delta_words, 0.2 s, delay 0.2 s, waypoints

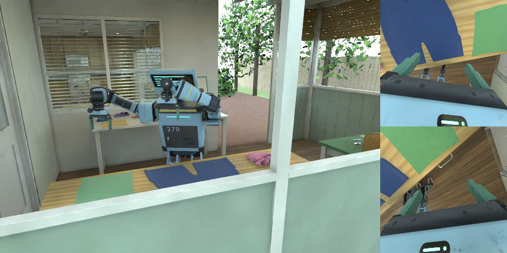R -591 431 1584, 0 100 0, -99 0 12, 110. L -140 344 1448, 0 100 0, -99 0 12, 110. Base. Camera 1547, 0 26 96, 100 2 0

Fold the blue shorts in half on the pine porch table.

R right 1 up 1 away 1 L right 0 tipaway 0 B513485488
